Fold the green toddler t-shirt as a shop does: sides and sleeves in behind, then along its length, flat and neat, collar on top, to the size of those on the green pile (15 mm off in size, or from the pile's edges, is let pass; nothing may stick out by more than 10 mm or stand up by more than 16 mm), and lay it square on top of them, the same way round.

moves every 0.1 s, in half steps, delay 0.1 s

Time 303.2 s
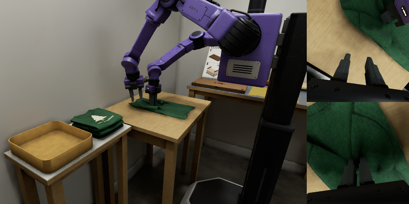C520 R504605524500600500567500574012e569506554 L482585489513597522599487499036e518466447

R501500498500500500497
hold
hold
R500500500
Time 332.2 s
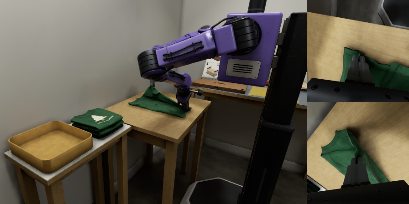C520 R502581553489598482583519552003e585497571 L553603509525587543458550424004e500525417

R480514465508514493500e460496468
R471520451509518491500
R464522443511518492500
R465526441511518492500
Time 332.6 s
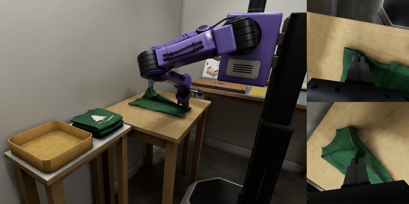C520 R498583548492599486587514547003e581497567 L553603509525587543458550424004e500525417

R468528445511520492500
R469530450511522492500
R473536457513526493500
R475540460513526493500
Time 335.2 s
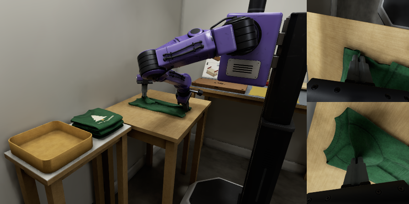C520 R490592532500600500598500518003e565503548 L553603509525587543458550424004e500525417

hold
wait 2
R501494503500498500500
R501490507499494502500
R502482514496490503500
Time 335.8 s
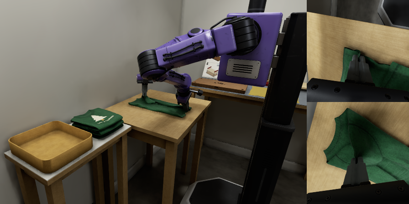C520 R490592533500600500598500518003e565502548 L553603509525587543458550424004e500525417

R503476520496486503500
R504470527494484503500
R507466530494480503500
R508466536493480505500
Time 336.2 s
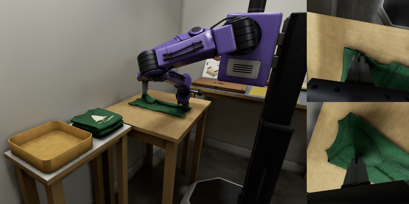C520 R490589535499600498597502525003e567500551 L553603509525587543458550424004e500525417

R510466537493478505500
R513470540492478507500
R513472540492478507500
R513474540492480507500
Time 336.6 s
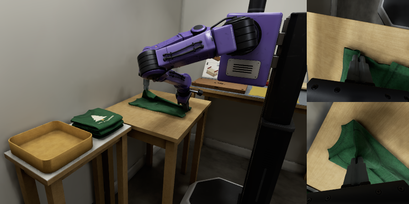C520 R492583541496600494593506535003e571497557 L553603509525587543458550424004e500525417

R511478535493482505500
R510484528494486503500
R509488522496488503500
hold
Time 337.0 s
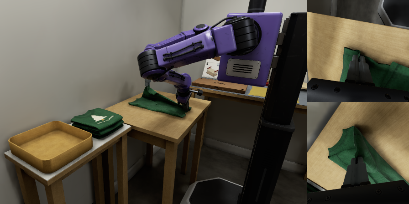C520 R494580547494599489589511544003e575496562 L553603509525587543458550424004e500525417

R503496508499496502500
hold
hold
hold
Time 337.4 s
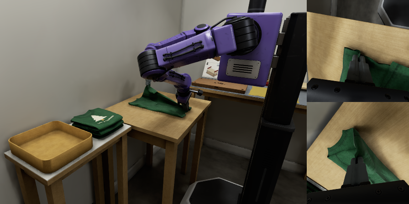C520 R495579548493599488587512547003e577496563 L553603509525587543458550424004e500525417

R497500494501502498500
R494504486503504499500
R489508474504508497500
R484512465506512497500
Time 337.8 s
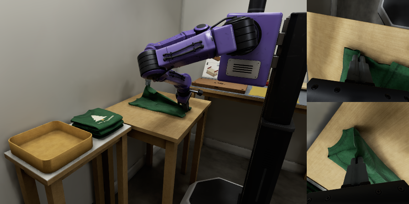C520 R494579547493599489588511546003e576496563 L553603509525587543458550424004e500525417

R480518456510516494500
R479524453510520494500
R478532451510522494500
R477536452510522494500
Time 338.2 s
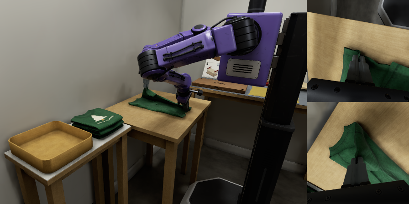C520 R491582541496600493592506538003e571497557 L553603509525587543458550424004e500525417

R479542453510522494500
R482548457507524495500
R484554465506524497500
R491558473504522497500
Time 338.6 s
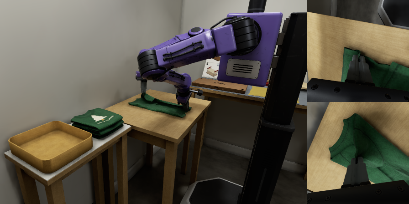C520 R488589534499600498596501527003e565501549 L553603509525587543458550424004e500525417

R496556482503520499500
R500552487502516501500
R500544491502512501500
R503534495500510500500
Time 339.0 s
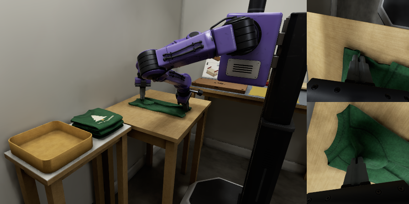C520 R487598531500600500599500517003e563508543 L553603509525587543458550424004e500525417

R501522498
R501512498
hold
hold
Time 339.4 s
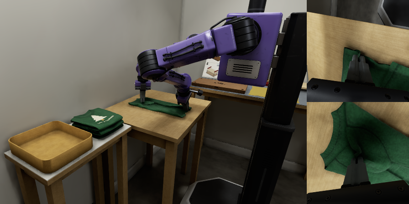C520 R487601530500600500599500513003e562511541 L553603509525587543458550424004e500525417

hold
R497500496
R496500491500502500500
R493502487
R493502487500504500500
hold
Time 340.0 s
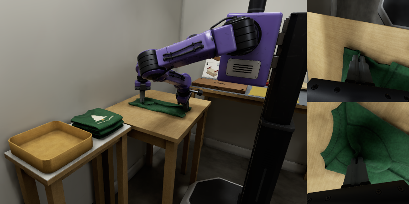C520 R486602529500600500599500512003e562511540 L553603509525587543458550424004e500525417

R497500494
hold
hold
hold
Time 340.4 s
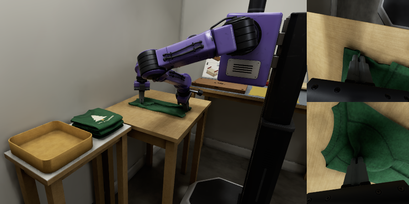C520 R486602528500600500599500511003e561512538 L553603509525587543458550424004e500525417

hold
R497500501500500500531 L499498497500500500526
R496498500 L497496496
R494498499 L497494494
R492498498 L495496493
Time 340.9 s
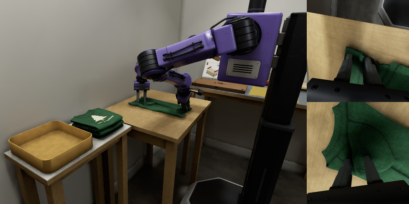C520 R485602528500600500599500511034e561512538 L553603509525587544458550425029e500525417

R489498499 L495494493
R489498499 L497494494
hold
hold
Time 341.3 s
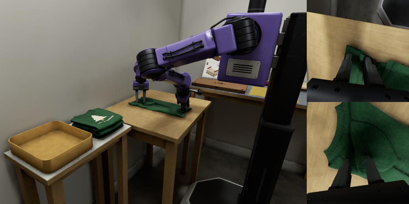C520 R484601528500600500599500511034e561513536 L552602508525587543458550424030e500524416

hold
hold
R496498498501500503500 L499496497499500502500
R492498498500500504500 L497492496
R488498498500500509500 L497486494495500504500
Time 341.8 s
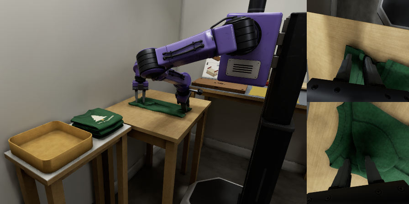C520 R483601528500600500599500511034e560513535 L552602507525587543458550424030e500524416

R483498498498500512500 L497482494493500505500
R479498498499500515500 L497480494485500508500
R477498497498500517500 L498478495479500510500
R476498499498500517500 L498478495473500513500e499466549
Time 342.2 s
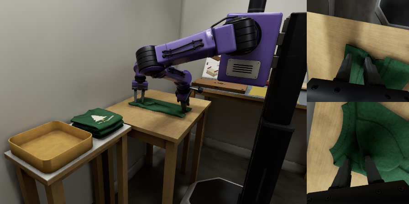C520 R481601528494600499599506511034e561513536 L552599506523589540457546423030e499521417

R477498497496500516500 L498480495469500516500
R483498498497498514500 L498484495468500517500
R489496499499498511500 L496486495471500517500
R496492500500496509500 L496490495475500514500
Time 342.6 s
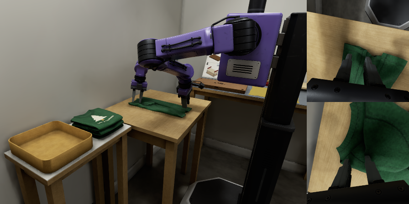C520 R477601527485599498598515511034e562513539 L551596506515595527454531417030e499516425

R498484499500494504500 L496492495477500513500
R501476498501494503500 L497496494480500512500
R503470499501494503500 L496496495481500510500
R503466499501494503500 L496498495484500510500e511486531
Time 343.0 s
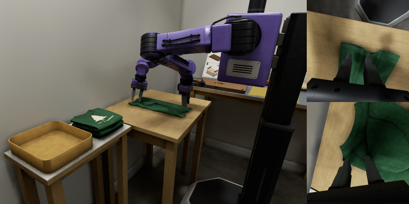C520 R477599527482598498597518514034e562511541 L551595505508599514452516414030e501511433

R504466500501494503500 L496496495485500508500
R504470502 L497498496487500507500
R504476500500496500500 L497498496491500504500
L498500499494500503500
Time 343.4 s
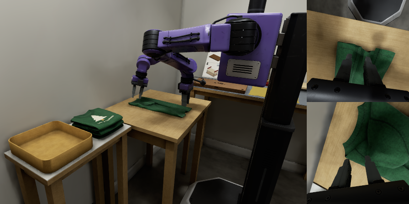C520 R477594527481598498597520517034e563507545 L550594504503600506451506413030e503508438

hold
L500500500
hold
hold
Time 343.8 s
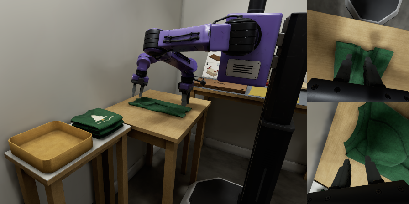C520 R478592527481598498596519518034e564506545 L550594504501600503451503413030e504508439

R508496502501498498540
R518494505501496498540e504482513
R533490510502494496540
R545486514503492495516
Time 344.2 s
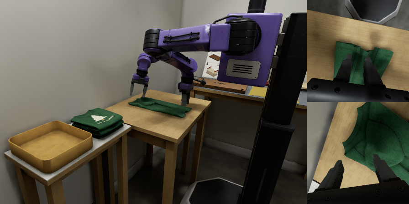C520 R479592528482598498596519519074e564505546 L550594504501600503451503413030e504508440

R556480518502490492500
R566478521503488490500
R572476521503486490500
R576476523503486490500
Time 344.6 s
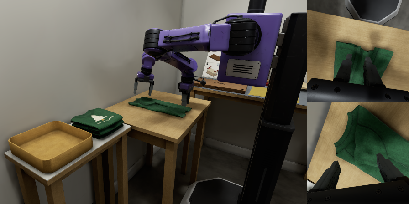C520 R488589530485599498596515525085e568499552 L550594504501600503451503413030e504508439

R576476523503484490500
R576476523503486490500
R570478521503486490500
R564480520503488490500
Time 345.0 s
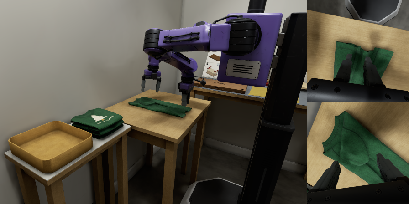C520 R499585534490599499594510532085e574492560 L550594504501600503451503413030e504508439

R551484515502490492500
R539488511501492494500
R523492507
hold
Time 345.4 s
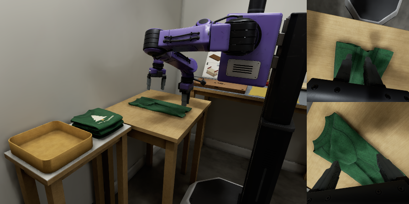C520 R507582536494600499592506538085e579488564 L550594504501600503451503413030e504508439

hold
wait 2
R500498500
R497494501501494503500
R489488503503484511500
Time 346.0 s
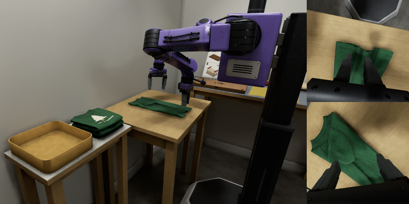C520 R508582536494600499592505538085e580488565 L550594504501600503451503413030e504508439

R478480507506468519500
R467468508511454531500e522492518
R453454507516436540500e532494525
R439436505524420550500e540498532
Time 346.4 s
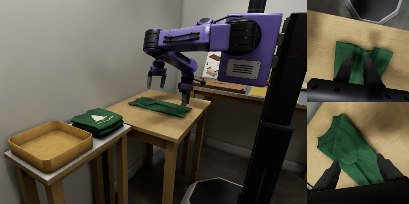C520 R506580537486599501585511551085e582486566 L550594504501600503451503413030e504508440

R426418500534400560500e543494531
R412402491549382570500e542492528
R403388479568366578500e535492523
R402380463586354582500e526492516
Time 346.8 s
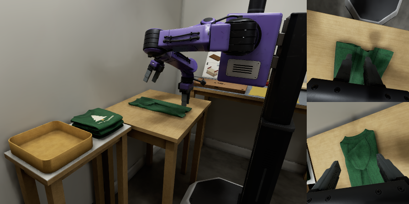C520 R495568538457590502545519587085e588485571 L550594504501600503451503413030e504508439

R409380446604346585500e519498512
R423386427621340587500e511496506
R443400410637338588500e502498501
R464422396647340590500e490496493
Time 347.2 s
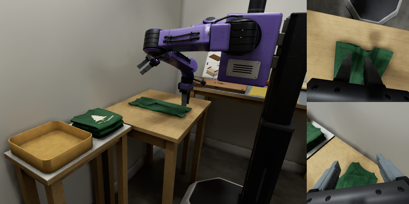C520 R480550531423563492467471590085e591484573 L550594504501600503451503413030e504508439

R484454391655342591500e481500488
R504490392660342591500
R523526399663342591500
R540558415661342590500e464506474
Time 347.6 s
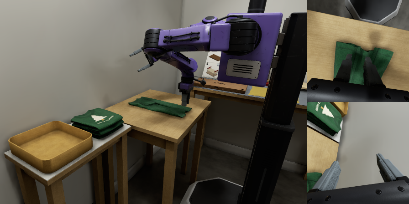C520 R475540515418542462457410494085e589483571 L550594504501600503451503413030e504508440

R554584435656340590500e460500468
R565602461649336586500e461498466
R572612487641334580500
R574616518631334570500
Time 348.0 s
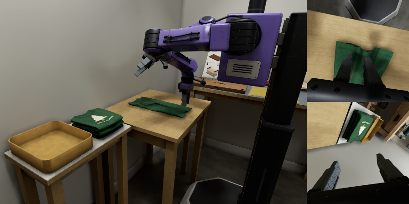C520 R482550503440553440538452421085e583484567 L550594504501600503451503413030e504508440

R572616544621338558500
R566606568610342548500
R559594587599350535500
R548578599589360523500
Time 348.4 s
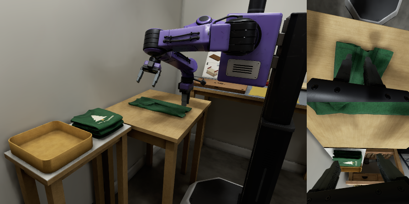C520 R493568507471580447595519476085e578484562 L550594504501600503451503413030e504508440

R539560603580372514500
R529544601571386507500
R521528594561404500500
R515518580549420496500
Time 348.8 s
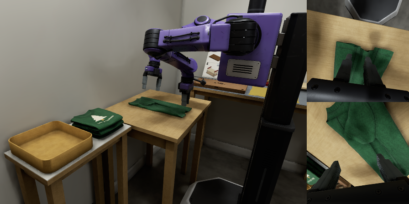C520 R500580523491596475581522555085e574485558 L550594504501600503451503413030e504508440

R509510565539440495500
R506506546527456496500
R503502529515474497500
hold
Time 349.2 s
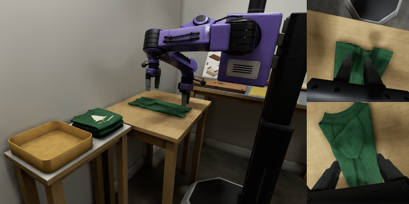C520 R502582534499600497554504584085e572484556 L550594504501600503451503413030e504508440

hold
hold
R500500500
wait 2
R494502499500500500509 L495500502500500500540
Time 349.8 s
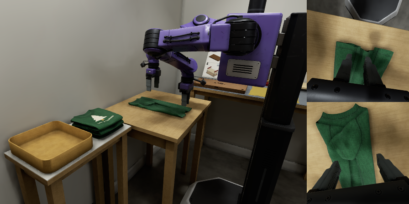C520 R502582536500600500549500587085e572484555 L550594504501600503451503413030e504508440

R485504499 L487500503500500500540
R474510498 L480500503500500500540
R464514500 L473500504500500500525e495506488
R458520499 L468500506497500501500
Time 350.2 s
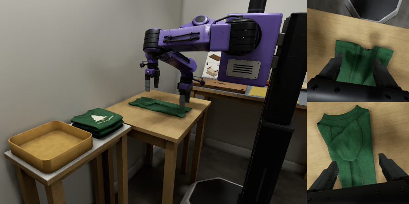C520 R501583536500600500549500587094e571485554 L548594505501600503451503413071e503507439

R454524499 L465502507
R454528499502500501500 L467502508
R458532499 L470504507497500501500
R467534499 L474504507
